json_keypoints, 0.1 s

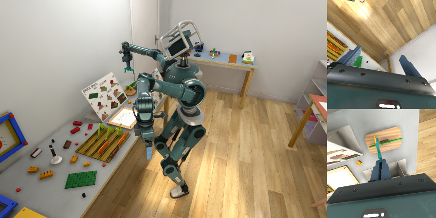R 329 -638 275, -7 -6 -100, -62 -78 9, 5. L 390 546 363, 0 0 -100, 0 100 0, 110. Base. Camera 490 1118 932, -24 -80 -55, -96 27 3
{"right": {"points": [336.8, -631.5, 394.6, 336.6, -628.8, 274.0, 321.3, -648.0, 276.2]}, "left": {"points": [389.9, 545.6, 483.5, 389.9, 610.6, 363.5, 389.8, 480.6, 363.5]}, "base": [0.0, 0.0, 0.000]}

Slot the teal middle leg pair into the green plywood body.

{"right": {"points": [333.9, -636.3, 373.8, 333.8, -634.2, 253.4, 321.4, -649.8, 254.8]}, "left": {"points": [389.9, 545.6, 483.5, 390.0, 610.6, 363.5, 389.9, 480.6, 363.5]}, "base": [0.0, -0.1, 0.000]}
